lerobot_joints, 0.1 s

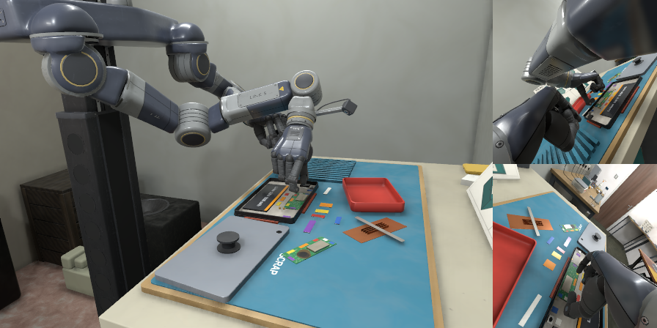R joints -60 62 54 61 -87 -109 92, 495 -44 873, 0 -3 -100, -1 -100 3, 24, tips 16 19 106, 16 74 108, 6 43 69, -10 41 60, -22 40 54. L joints 85 64 -124 133 -14 -25 65, 404 88 924, 50 -35 -79, -64 45 -61, 0, tips 21 -44 80, 17 -47 124, 6 -44 75, -10 -40 66, -22 -39 60. Torso joints 527. Base. Camera 683 -716 1140, -40 87 -28, 91 40 -5
{"right_j1.pos": -60.1, "right_j2.pos": 61.9, "right_j3.pos": 54.1, "right_j4.pos": 61.2, "right_j5.pos": -87.3, "right_j6.pos": -108.8, "right_j7.pos": 92.3, "right_grip.pos": 26, "right_thumb_x.pos": 15.7, "right_thumb_y.pos": 19.3, "right_thumb_z.pos": 106.4, "right_index_x.pos": 16.3, "right_index_y.pos": 74.1, "right_index_z.pos": 108.1, "right_middle_x.pos": 6.4, "right_middle_y.pos": 43.5, "right_middle_z.pos": 69.3, "right_ring_x.pos": -10.3, "right_ring_y.pos": 41.4, "right_ring_z.pos": 60.5, "right_little_x.pos": -21.8, "right_little_y.pos": 40.4, "right_little_z.pos": 54.4, "left_j1.pos": 85.3, "left_j2.pos": 63.9, "left_j3.pos": -124.4, "left_j4.pos": 133.4, "left_j5.pos": -13.8, "left_j6.pos": -25.0, "left_j7.pos": 65.4, "left_grip.pos": 0, "left_thumb_x.pos": 21.4, "left_thumb_y.pos": -44.4, "left_thumb_z.pos": 80.3, "left_index_x.pos": 17.4, "left_index_y.pos": -47.1, "left_index_z.pos": 124.3, "left_middle_x.pos": 5.8, "left_middle_y.pos": -43.9, "left_middle_z.pos": 74.5, "left_ring_x.pos": -9.7, "left_ring_y.pos": -40.4, "left_ring_z.pos": 65.9, "left_little_x.pos": -21.8, "left_little_y.pos": -39.3, "left_little_z.pos": 59.9, "t1.pos": 526.8, "forward.pos": 0.0, "left.pos": 0.0, "turn_left.pos": 0.0}

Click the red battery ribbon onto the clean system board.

{"right_j1.pos": -60.2, "right_j2.pos": 62.0, "right_j3.pos": 54.2, "right_j4.pos": 61.3, "right_j5.pos": -87.5, "right_j6.pos": -108.8, "right_j7.pos": 92.2, "right_grip.pos": 25, "right_thumb_x.pos": 15.8, "right_thumb_y.pos": 19.8, "right_thumb_z.pos": 106.4, "right_index_x.pos": 16.2, "right_index_y.pos": 74.1, "right_index_z.pos": 107.3, "right_middle_x.pos": 6.4, "right_middle_y.pos": 44.2, "right_middle_z.pos": 72.7, "right_ring_x.pos": -10.3, "right_ring_y.pos": 42.4, "right_ring_z.pos": 63.5, "right_little_x.pos": -21.8, "right_little_y.pos": 40.4, "right_little_z.pos": 57.4, "left_j1.pos": 85.3, "left_j2.pos": 63.9, "left_j3.pos": -124.4, "left_j4.pos": 133.4, "left_j5.pos": -13.8, "left_j6.pos": -25.0, "left_j7.pos": 65.4, "left_grip.pos": 0, "left_thumb_x.pos": 21.4, "left_thumb_y.pos": -44.6, "left_thumb_z.pos": 80.4, "left_index_x.pos": 17.2, "left_index_y.pos": -48.0, "left_index_z.pos": 125.5, "left_middle_x.pos": 5.8, "left_middle_y.pos": -44.0, "left_middle_z.pos": 74.5, "left_ring_x.pos": -9.7, "left_ring_y.pos": -40.6, "left_ring_z.pos": 66.6, "left_little_x.pos": -21.8, "left_little_y.pos": -39.3, "left_little_z.pos": 59.9, "t1.pos": 526.9, "forward.pos": 0.0, "left.pos": -0.1, "turn_left.pos": 0.0}
